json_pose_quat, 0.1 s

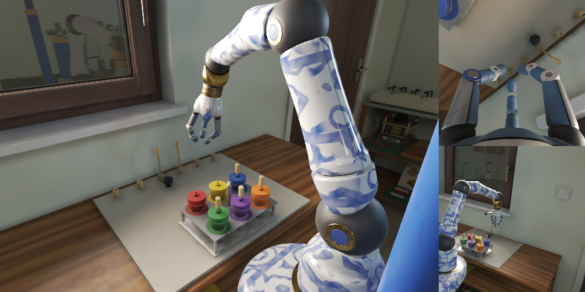R 565 -58 189, 23 10 -97, 92 31 25, 24, tips 0 -20 146, 17 10 146, -17 10 146. Base. Camera -76 410 522, 69 -59 -42, -65 -76 0
{"arm": {"position": [0.565, -0.058, 0.189], "rotation": [0.065, 0.577, 0.807, 0.106], "gripper": 0.024, "thumb": [0.000, -0.020, 0.146], "index": [0.017, 0.010, 0.146], "middle": [-0.017, 0.010, 0.146]}, "base": [0.000, 0.000, 0.000]}

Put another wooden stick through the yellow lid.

{"arm": {"position": [0.617, -0.052, 0.189], "rotation": [0.084, 0.634, 0.761, 0.107], "index": [0.017, 0.009, 0.146]}}
